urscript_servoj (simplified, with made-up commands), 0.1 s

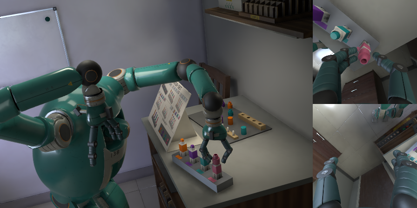R joints 30 125 19 119 135 -96 -47, 307 -314 346, 0 0 -100, 0 100 0, 126, tips 0 -75 146, 12 74 147, -12 74 147. L joints 111 37 -86 77 -79 81 59, 542 31 118, -2 -1 -100, 100 -5 -1, 36, tips 0 27 146, 12 -26 146, -12 -26 146. Torso joints 441. Base. Camera 861 -1082 832, -40 84 -37, 92 37 -14
right: servoj([0.5313, 2.1861, 0.3262, 2.0801, 2.3560, -1.6802, -0.8193])
right: rq_move(0)
right: set_thumb([0.000, -0.075, 0.146])
right: set_index([0.012, 0.074, 0.147])
right: set_middle([-0.012, 0.074, 0.147])
left: servoj([1.9455, 0.6514, -1.5071, 1.3382, -1.3735, 1.4184, 1.0314])
left: rq_move(182)
left: set_thumb([0.000, 0.027, 0.146])
left: set_index([0.012, -0.026, 0.146])
left: set_middle([-0.012, -0.026, 0.146])
set_torso([0.441])
set_base([0.000, 0.000, 0.0000])

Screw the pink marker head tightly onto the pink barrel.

left: servoj([1.9589, 0.6520, -1.5305, 1.3342, -1.3552, 1.4041, 1.5128])
left: rq_move(183)
left: set_thumb([0.000, 0.027, 0.145])
left: set_middle([-0.012, -0.026, 0.147])
set_base([0.000, 0.000, 0.0001])
